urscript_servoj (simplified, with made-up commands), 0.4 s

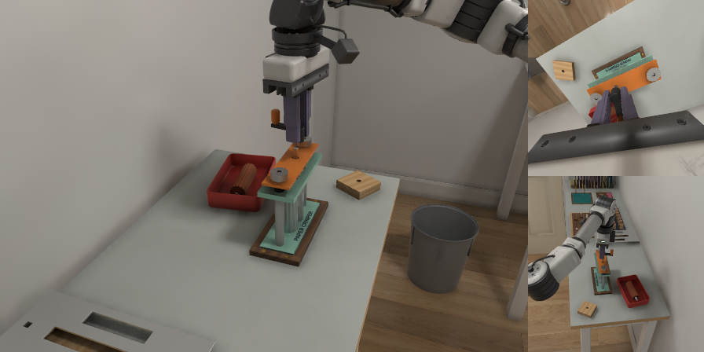R joints 29 105 -77 91 -73 103 -112, 730 165 175, -2 0 -100, 4 100 0, 18. Torso joints 531. Base. Camera 449 726 451, 46 -74 -49, -86 -51 -2
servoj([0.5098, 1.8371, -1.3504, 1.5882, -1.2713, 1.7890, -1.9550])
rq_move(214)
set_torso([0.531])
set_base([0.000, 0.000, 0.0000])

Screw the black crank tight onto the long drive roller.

servoj([0.5125, 1.8137, -1.3482, 1.6068, -1.3166, 1.7811, -2.1455])
rq_move(255)
set_base([0.000, 0.000, 0.0001])
